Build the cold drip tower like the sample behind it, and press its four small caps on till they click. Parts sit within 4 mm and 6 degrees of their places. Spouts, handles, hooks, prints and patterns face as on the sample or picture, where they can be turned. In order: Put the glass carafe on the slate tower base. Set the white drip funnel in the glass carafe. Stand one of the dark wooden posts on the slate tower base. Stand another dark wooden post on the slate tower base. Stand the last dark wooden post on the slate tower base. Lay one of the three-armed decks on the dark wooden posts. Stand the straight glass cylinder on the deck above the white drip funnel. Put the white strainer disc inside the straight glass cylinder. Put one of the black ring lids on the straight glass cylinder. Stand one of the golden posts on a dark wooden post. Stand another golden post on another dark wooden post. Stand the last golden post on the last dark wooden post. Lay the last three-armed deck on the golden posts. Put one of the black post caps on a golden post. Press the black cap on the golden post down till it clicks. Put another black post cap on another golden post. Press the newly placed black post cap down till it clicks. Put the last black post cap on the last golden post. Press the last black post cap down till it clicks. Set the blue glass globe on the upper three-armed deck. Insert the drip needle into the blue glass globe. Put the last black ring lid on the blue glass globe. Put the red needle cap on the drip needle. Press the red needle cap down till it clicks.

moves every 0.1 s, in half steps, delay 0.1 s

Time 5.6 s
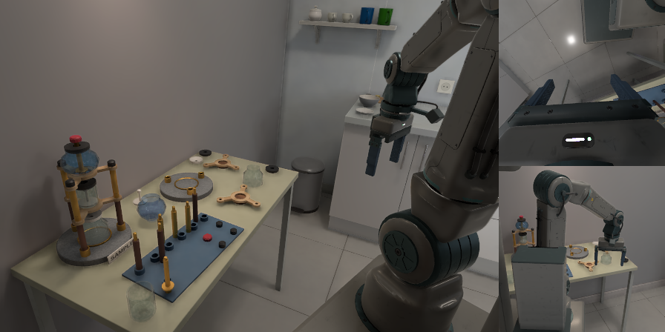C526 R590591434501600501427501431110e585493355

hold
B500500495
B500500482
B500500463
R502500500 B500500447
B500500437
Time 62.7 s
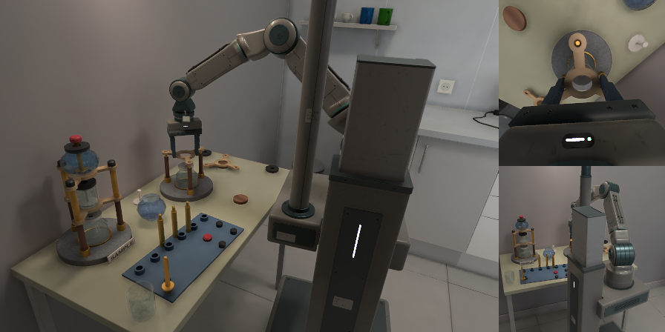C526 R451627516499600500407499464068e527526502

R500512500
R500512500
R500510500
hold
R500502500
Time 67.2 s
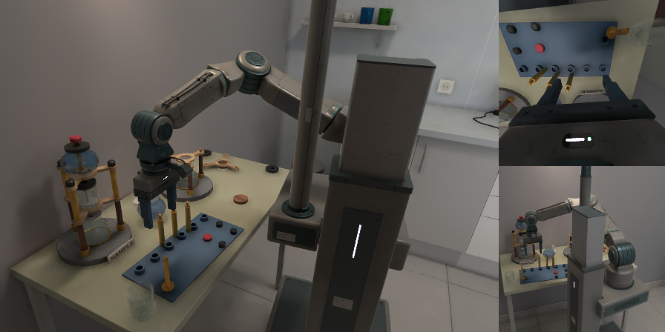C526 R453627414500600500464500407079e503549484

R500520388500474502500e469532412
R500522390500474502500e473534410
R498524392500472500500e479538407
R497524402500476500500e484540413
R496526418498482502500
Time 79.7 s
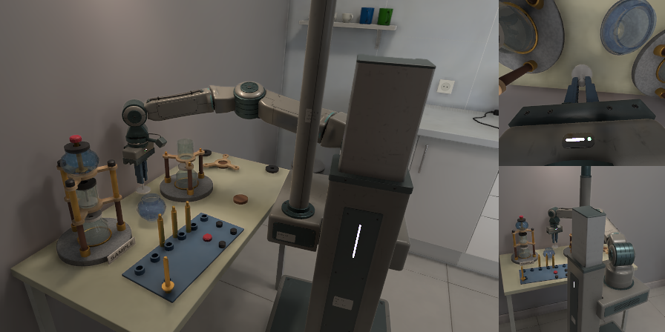C526 R421636493499600501475501403012e508570510

R541402516
R541402516
R543404520e541446526
R545406526
R548412535
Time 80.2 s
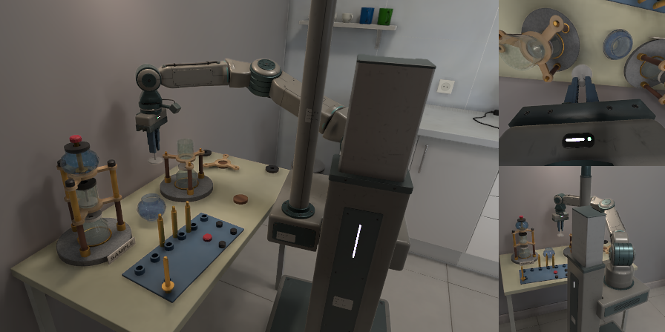C526 R433610498499600501475501403012e519553518

R552422543
R559446557e560468541
R561474567e564482547
R555502563e558494545
R542520548
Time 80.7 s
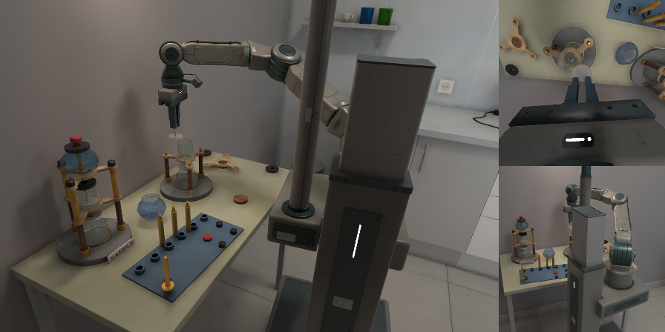C526 R448599513500600501475500403012e534545528

R525524529
R511518515
R504508504
hold
hold
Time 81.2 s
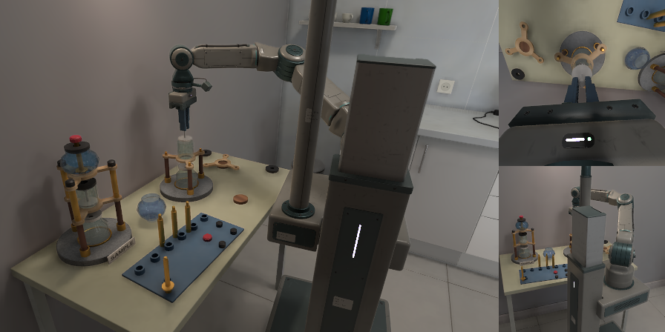C526 R451603517500600501475501403012e538546532

hold
hold
R500502500
R498504500
R498506500
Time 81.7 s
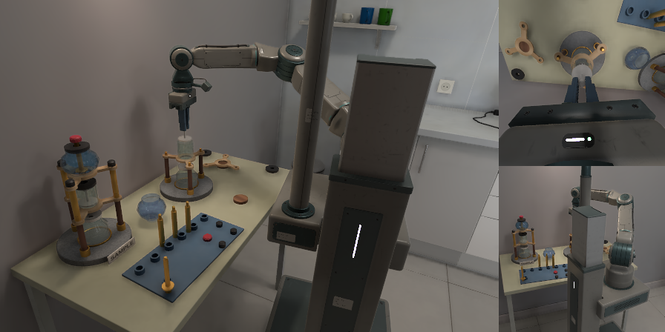C526 R451603517500600501475501403012e538546532

R500508500
R502512500
R500512500
R500510500
R500506498
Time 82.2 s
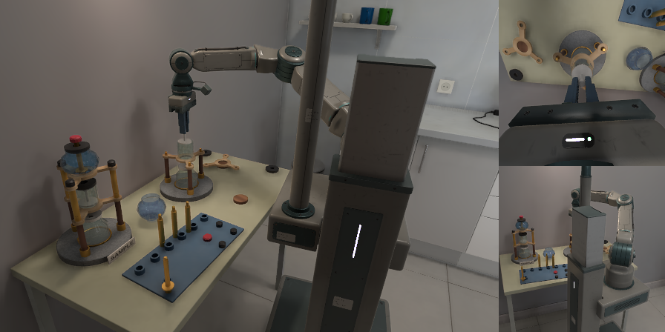C526 R451606517500600501475501403012e538547532

hold
hold
hold
R502508500
R502520500
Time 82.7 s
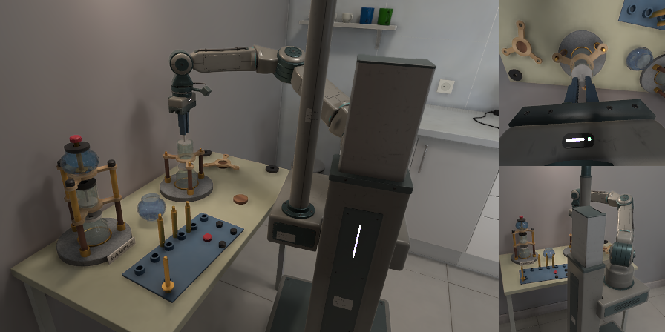C526 R451607517500600501475501403012e538548532

R500534500e499520510
R500542500
R500540502
R500532500
R500522500
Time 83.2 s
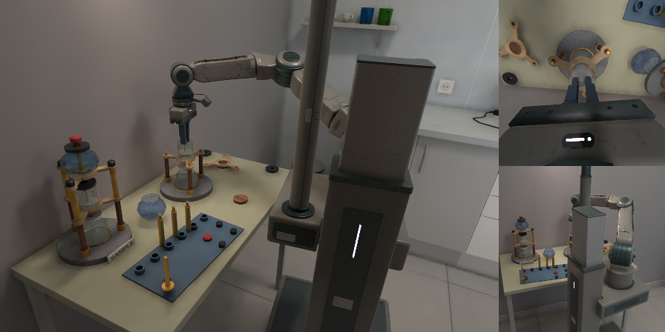C526 R451617517500600501475501403012e537552534

R500514500
R500506500
hold
hold
R502500500500500500510
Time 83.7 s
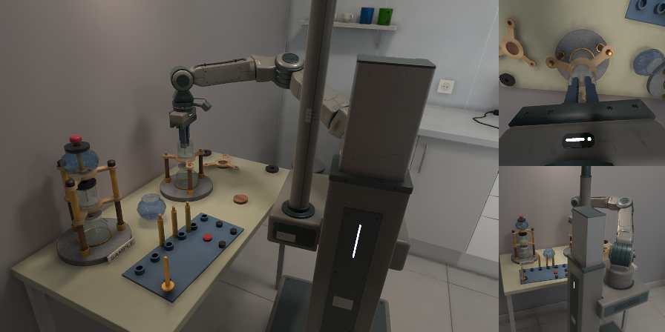C526 R451619517500600501475501403012e537553534

R502500500500500500507
R500500500
hold
hold
hold
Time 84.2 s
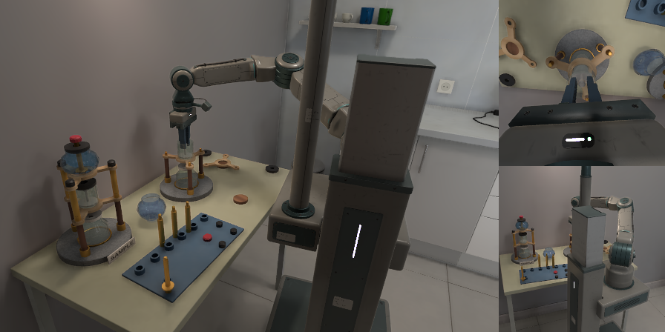C526 R451619517500600501475501403019e537553534

R500484500
R502466500
R502444500e506482494
R506436506500500500540
R522456539500500500540
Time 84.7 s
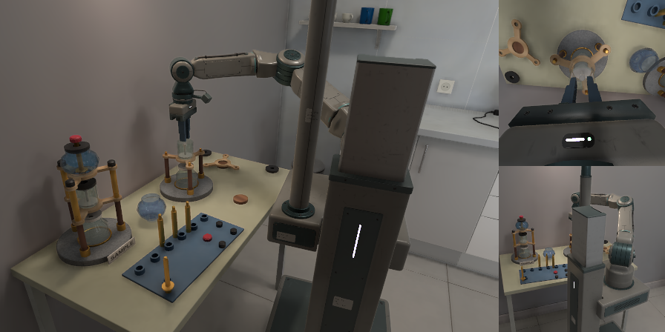C526 R451609518500600501475501403030e538549533

R536486576500500502540
R539518598500504504520e554514539
R533538600502508508500e554526543
R527548600503510512500e554526539
R523550601505510514500e552528535
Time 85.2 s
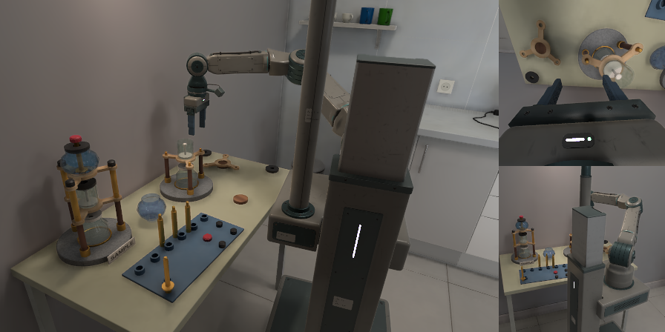C526 R460613541494600502470500404079e552552542

R517552601505510514500e544534530
R513554599505510514500e539536528
R511554599505512514500e531536524
R507556600505512514500e523542521
R499560600507512514500e513550519
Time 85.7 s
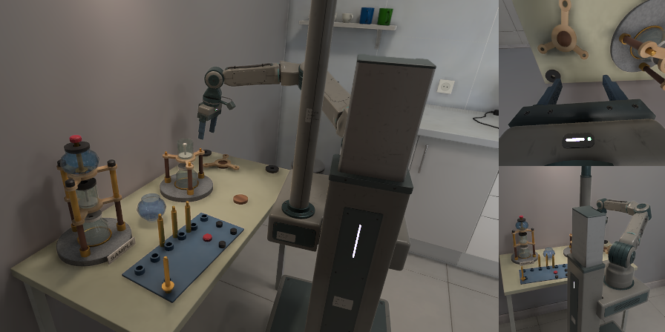C526 R464628568482598508461500408079e561562549

R493562598507510514500e503550514
R485562593507510514500e491554510
R477564589507512512500e480558503
R472564571507510510500e472556499
R473558551506506508500
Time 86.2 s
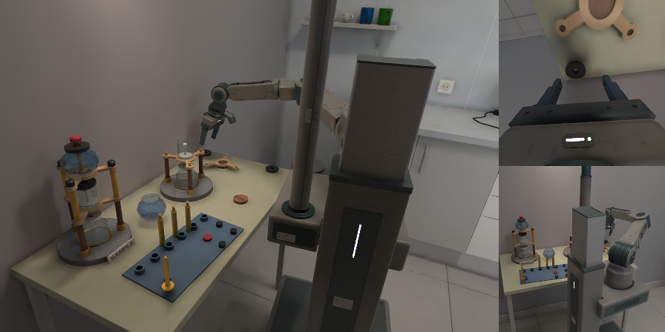C526 R460645592472595516452500412079e557577551

R481542527504504506500
R489526509
R496510500
hold
hold
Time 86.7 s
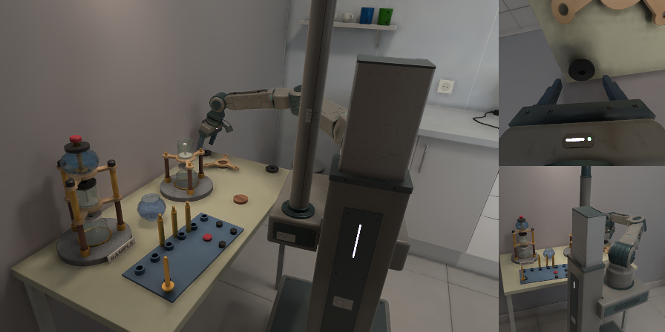C526 R457652596470594517451500413079e554582551

hold
hold
R500506500
R500514500
R500524498
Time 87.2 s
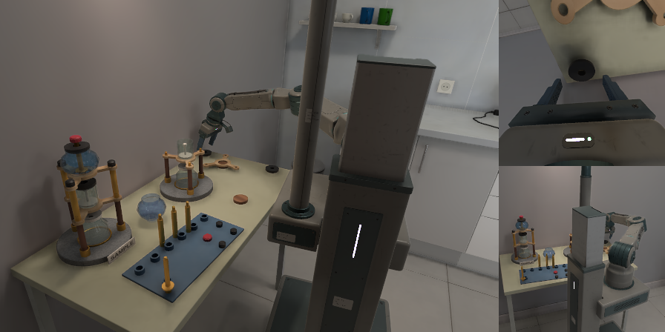C526 R457653596470594518451500413079e554582551

R500526498
R500522500
R500514500
hold
hold
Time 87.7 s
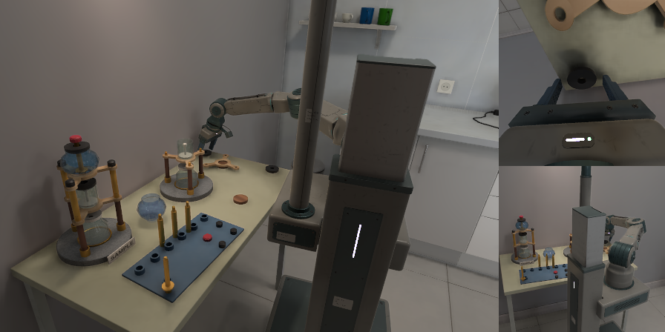C526 R457658596470594518451500413079e554585550

R500500500500500500468
hold
hold
hold
hold
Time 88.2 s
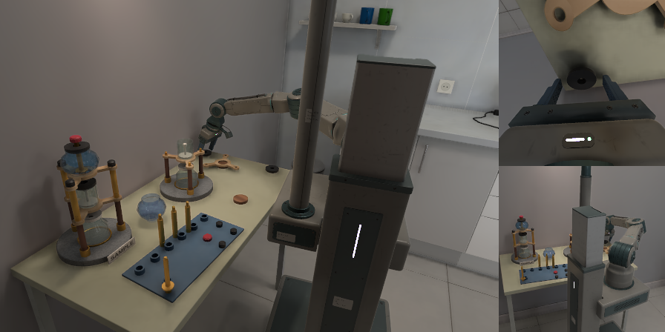C526 R457658596470594518451500413079e554585550

hold
hold
hold
hold
hold
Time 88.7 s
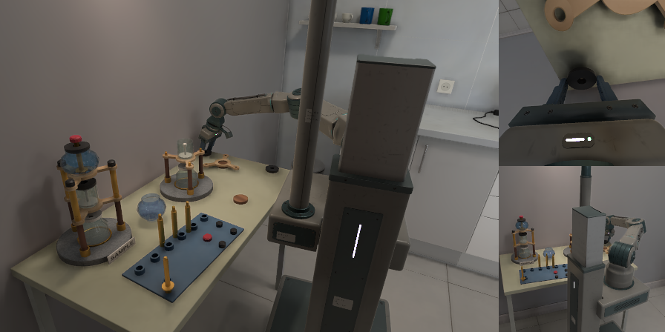C526 R457658596470594518451500413056e554585550

R500486498
R500470492
R499448476e514468503
R496434458e516460503
R495424444
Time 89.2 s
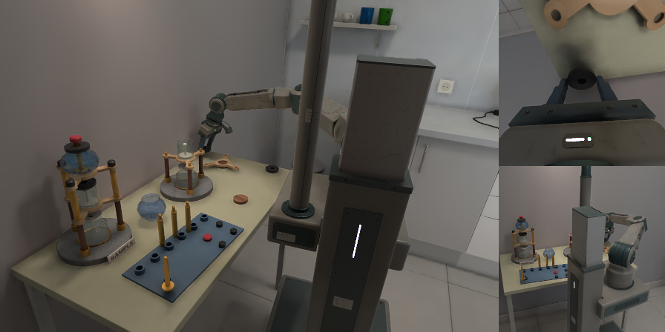C526 R457648591470594518451501413056e556578551

R496422432
R496424426
R496426424e508448492
R494430422
R494432418
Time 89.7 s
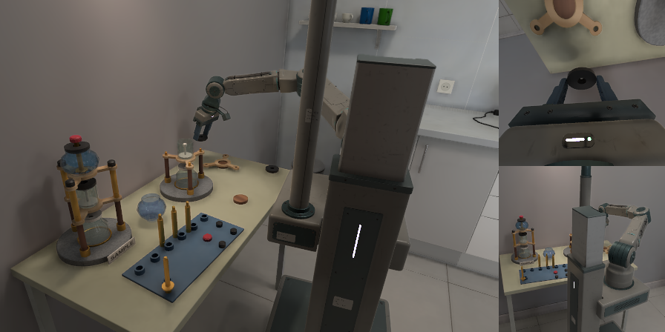C526 R455628572470594518451500413056e559562549

R492436415
R492438413e495454482
R495444412e493458482
R495448408e491456478
R493452406e487458475
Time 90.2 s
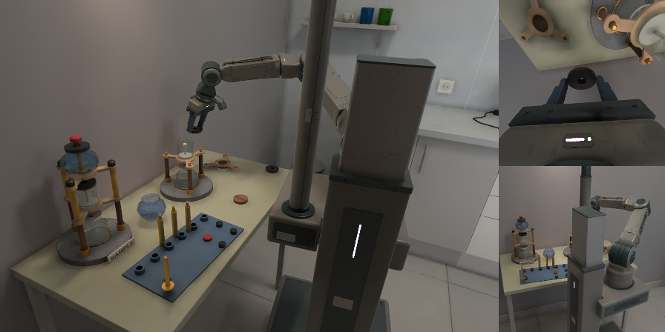C526 R453612548469594518451500413056e559549543

R493458404e483462473
R493470402e479466473
R493480402e473472473
R492498415e473484479
R493516436e475496487
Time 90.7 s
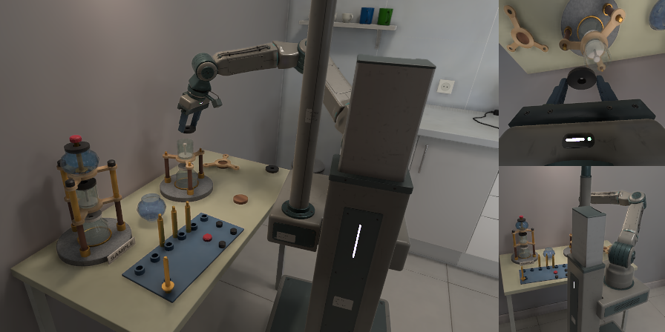C526 R451606522469594518451500413056e553541537

R496522464
R499518486
R500510496
hold
hold
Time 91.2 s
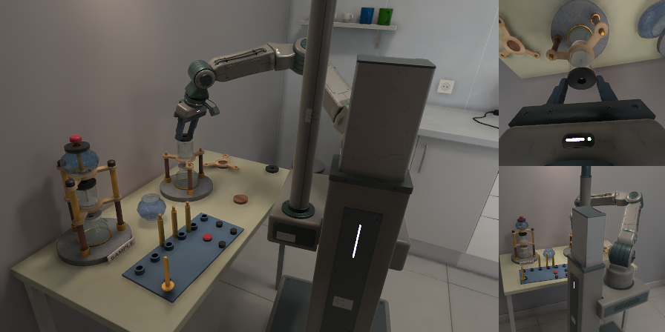C526 R450609517469594517451500413056e550541536

hold
hold
R502500500
R502504500
R500506500
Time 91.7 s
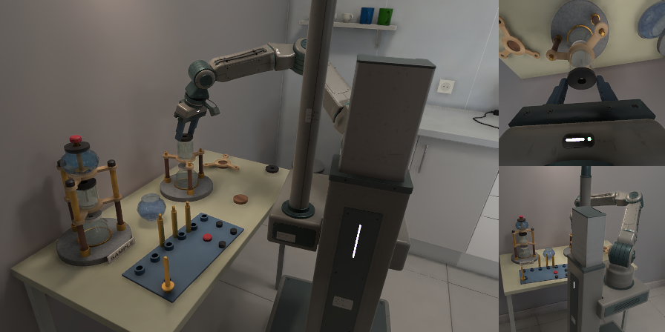C526 R450610518469594517451500413056e551541536

R500510498
R500510498
R500510500
R500508500
R500506500
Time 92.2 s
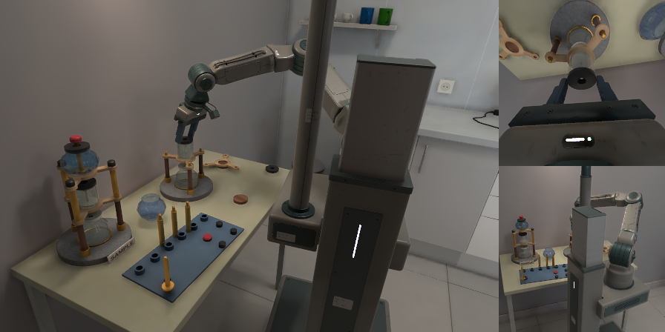C526 R450612517469594517451500413056e550542536

hold
hold
R500500500
R500500500500500500515
hold
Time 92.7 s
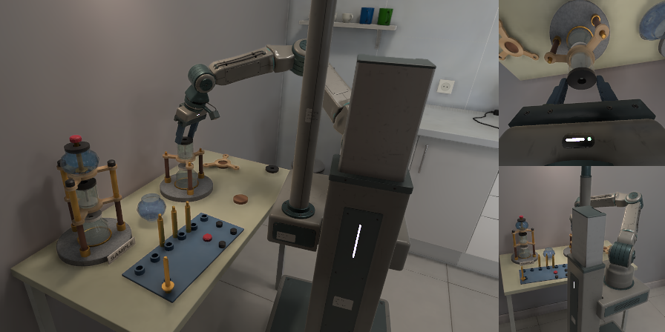C526 R450612517469594517451500413069e550542536

hold
R502498500
hold
hold
R500500500
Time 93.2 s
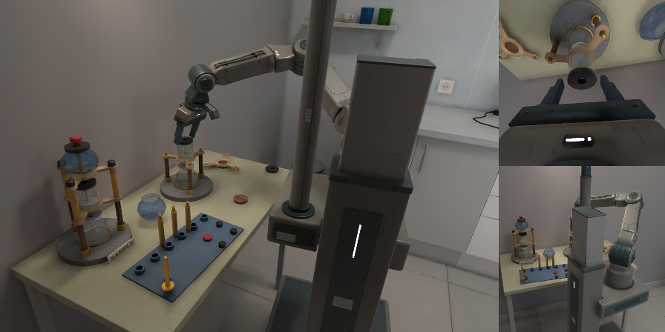C526 R450612517469594517451500413071e550542536

hold
hold
R500486498
R502472494
R510464468500496496500e502486492
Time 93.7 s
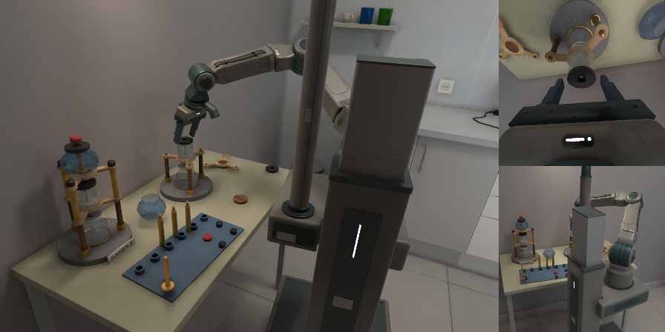C526 R450610517469594517451500413071e550541536

R517468441498488494467
R522484415497478490500
R527502403495472488500e481498489
R527516399495470486500e470510490
R525524401495468484500e463514488
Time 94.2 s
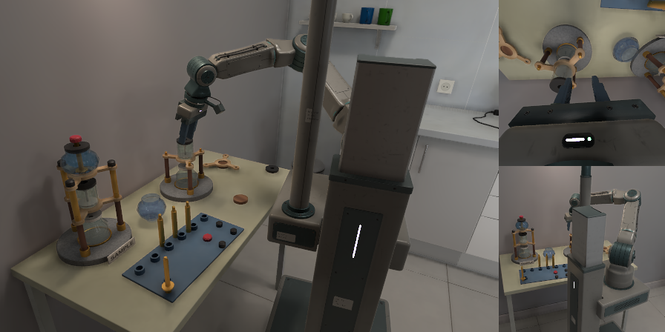C526 R456607495476597509469501405038e547539533

R523528401495468484500e455516482
R523532403497468484500e451518479
R521536403497468484500e445522475
R519540405499468484500e440524469
R517542407501468484500e436526463
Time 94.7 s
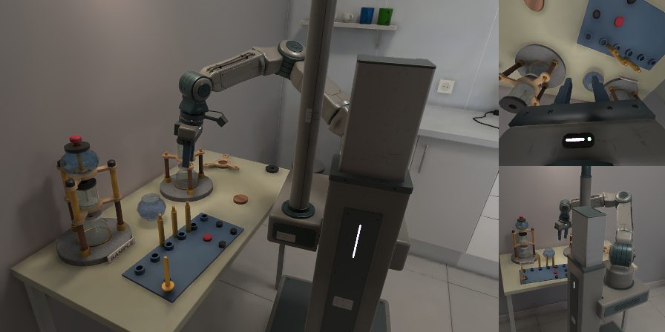C526 R462616469489599501499501400038e533544526

R517542413501470484500e436528459
R512542427501476486500e444528461
R505538444500484492500e456526470
R502528468500492496500e473520483
R501520486e488510493
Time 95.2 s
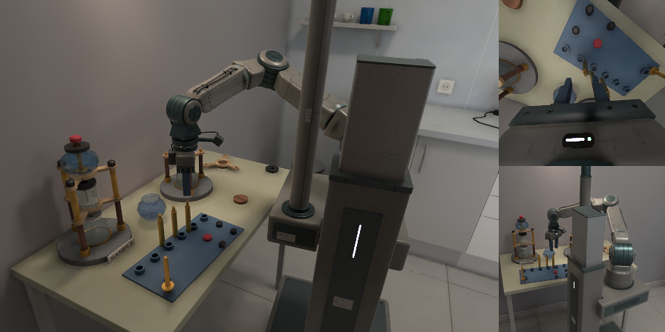C526 R464626451499600501518501402038e520551517

hold
hold
hold
R500500500
hold
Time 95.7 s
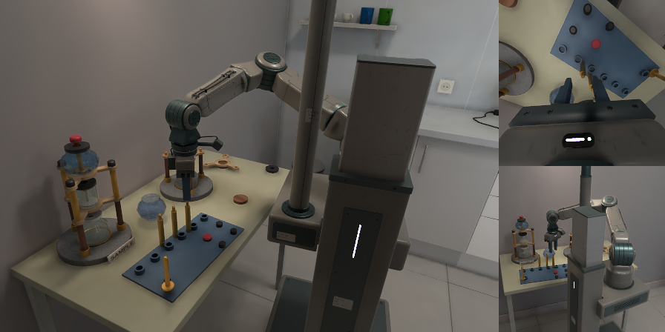C526 R464628451499600500518501402038e519551517

hold
hold
R500510498
R500522498
R500540498
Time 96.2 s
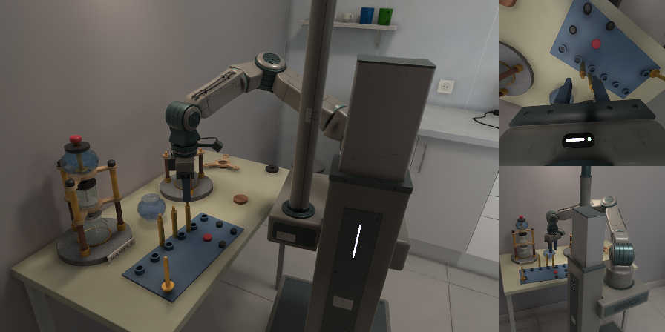C526 R464630451499600500518501402038e518552517

R500554500
R500556500e488534503
R500548500
R500534500
R500520500
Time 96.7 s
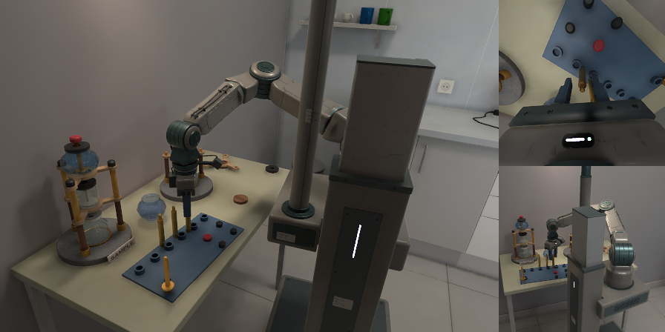C526 R464643451499600500518501402038e516559517

R500510500
hold
hold
R500498500500500500462
hold
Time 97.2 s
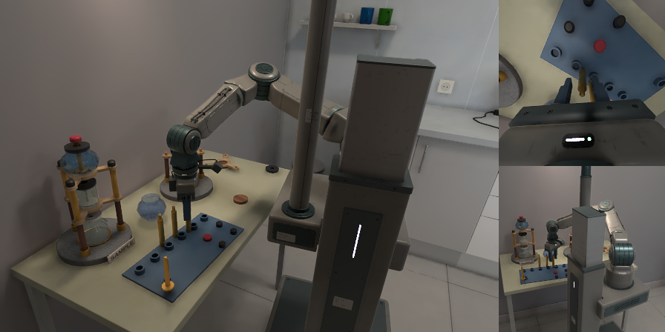C526 R464644451499600500518501402021e515559517

hold
hold
hold
hold
R502486500
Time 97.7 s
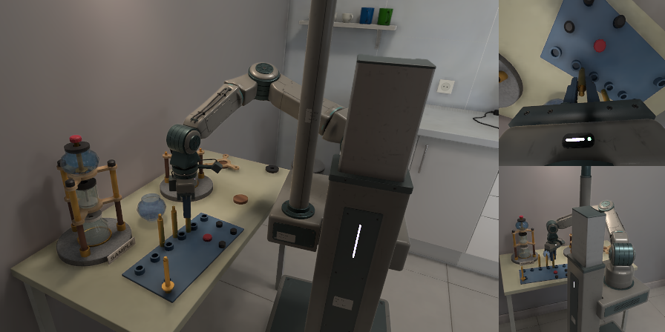C526 R464644451499600500518501402014e515559517

R502472500
R504458502
R505448510e518476509
R508436530e533472524
R513428555e548466535
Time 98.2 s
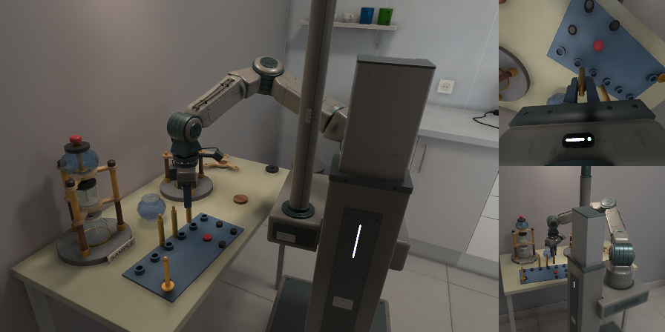C526 R465632454499600501518501402014e520553519

R514432573e560468543
R512442585e562474545
R507450592e560482543
R503454598e558486539
R501460600e556492535
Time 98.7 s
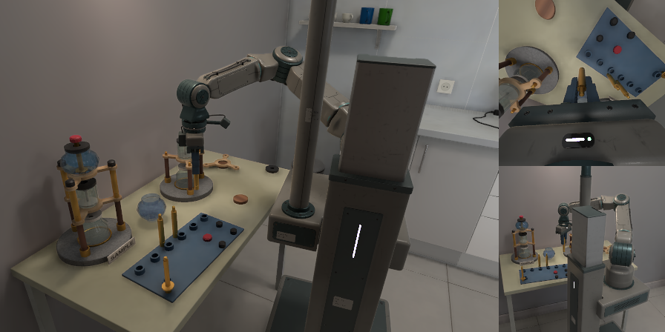C526 R467617477499600500518500402014e536547531

R499462600e550494531
R497466600e545498526
R493468600e539502524
R491472602e533504520
R491476604e525506517
